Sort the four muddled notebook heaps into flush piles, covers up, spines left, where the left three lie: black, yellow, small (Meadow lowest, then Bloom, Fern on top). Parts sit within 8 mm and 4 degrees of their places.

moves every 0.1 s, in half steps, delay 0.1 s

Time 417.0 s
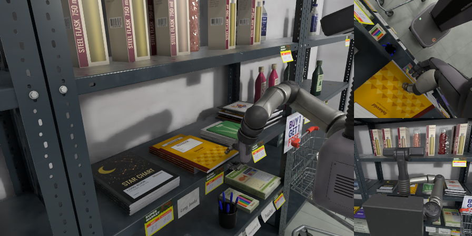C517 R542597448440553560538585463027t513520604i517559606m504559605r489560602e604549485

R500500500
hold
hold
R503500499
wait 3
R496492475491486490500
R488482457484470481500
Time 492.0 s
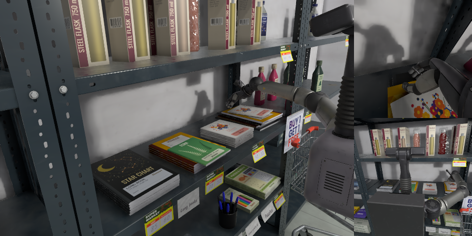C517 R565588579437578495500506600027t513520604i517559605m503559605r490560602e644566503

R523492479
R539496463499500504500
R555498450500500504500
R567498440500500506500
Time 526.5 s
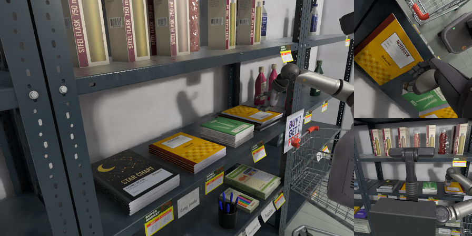C517 R593572533433534566524594476027t512520604i517559606m503559605r490560602e681561495

R499500502503498499500
R504506523515486493500
R507514550533472487500
R503520572548460480500
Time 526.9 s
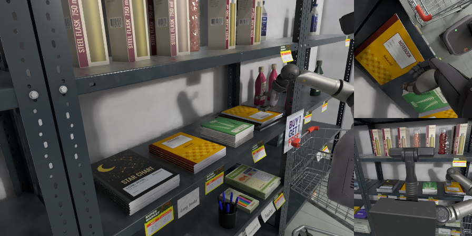C517 R593572535431533565527594481027t512520604i517559606m503559605r490560602e681562495

R496524584557452472500
R480520588561444463500
R461518592561440452500
R439512599560432441500
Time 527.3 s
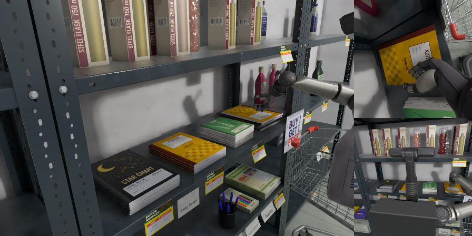C517 R592576550419527552543588522027t512520604i517559606m503559605r490560602e682565495

R426512607562424431500
R416510611566416426500
R414508611566412426500
R416506603561414433500
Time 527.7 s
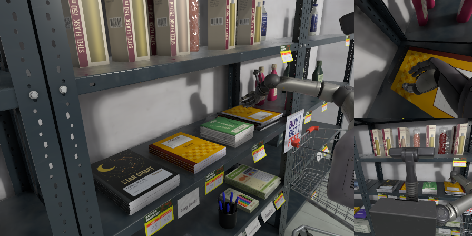C517 R581579565415543529551557564027t512520604i517559606m503559605r490560602e670561499

R423508591553420443500
R438510569541436458500
R455514547530454471500
R474520524519474484500
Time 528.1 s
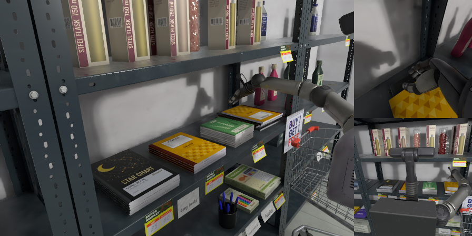C517 R568582582428569507522514597027t512520604i517559606m503559605r490560602e649560502

R488526508509488493500
R496528500
R501524498
R501516498
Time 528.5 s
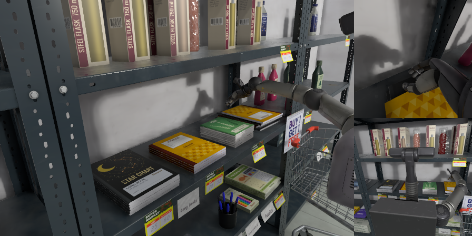C517 R566587584431572505515507599027t512520604i517559606m503559605r490560602e642563502

hold
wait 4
R500496496
hold
R500496496
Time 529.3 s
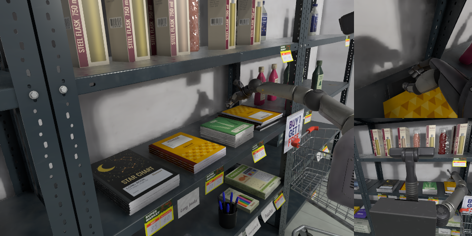C517 R566588585431572505515508599027t512520604i517559606m503559605r490560602e643563502

hold
hold
R509496486
R520496475
R534498459
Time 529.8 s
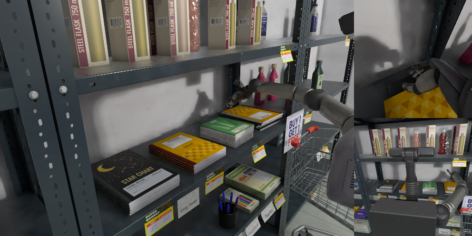C517 R566588583431572505515508599027t512520604i517559606m503559605r490560602e643563502

R544498450
R542498452e581502496
R534498459e561508497
R521498474
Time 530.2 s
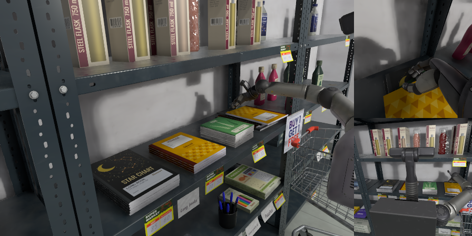C517 R573588576431572505515507599027t512520604i517559606m503559605r490560602e657562502

R509494486
R502474494r500499501
R500456496500502500500
R508456484496510500500r500499500
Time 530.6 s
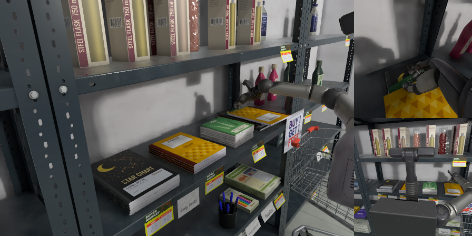C517 R575586574431572505515508599027t512520604i517559606m503559605r490560602e661563502

R518470468490522503500
R540484440483544506500
R555488416477562511500
R570490392470582517500r500501500
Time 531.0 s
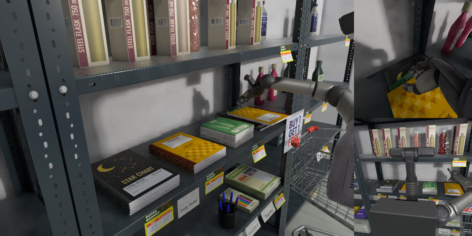C517 R579581568430571512530515594027t512520604i517559606m503559605r490559602e664560501

R579490376464594521500
R581494368462604526500
R579496369463606529500
R568498380465604532500
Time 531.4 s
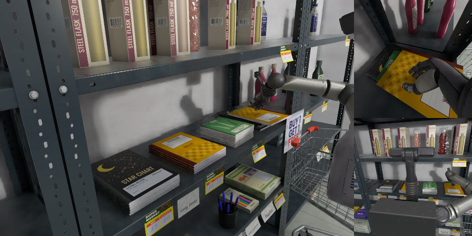C517 R592580548434566536570538560027t512520604i517559606m503559605r490560602e673559498

R556498395468600533500
R540500410471598536500
R527502423474596540500
R518504428479598544500e491476495
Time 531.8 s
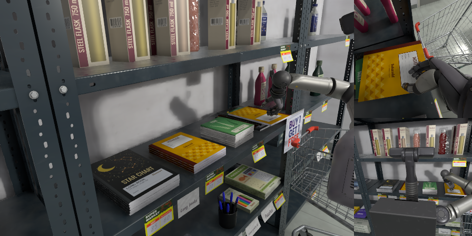C517 R602580531449561560579561505027t512520604i517559606m503559605r490560602e675557497

R513506430482600547500e494474493
R512506434486602550500
R508508439490598550500
R505510446495590547500
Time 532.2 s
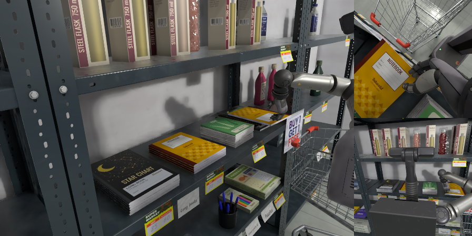C517 R605580520473557578547578459027t512520604i517559606m503559605r490560602e674553496

R502512454499578542500
R500512466501560532500
R500516477500542523500
R500528487500524513500
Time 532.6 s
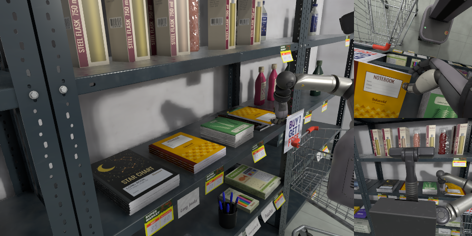C517 R606582514496553584507584447027t512520604i517559606m503559605r490560602e674553495

R500542496
R500552500
R499552502
R498538499
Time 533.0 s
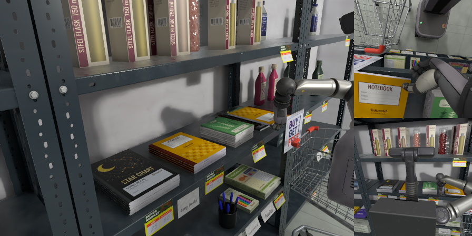C517 R606590513501554584499584446027t512520604i517559606m503559605r490560602e675555496

hold
R499504497
hold
hold
hold
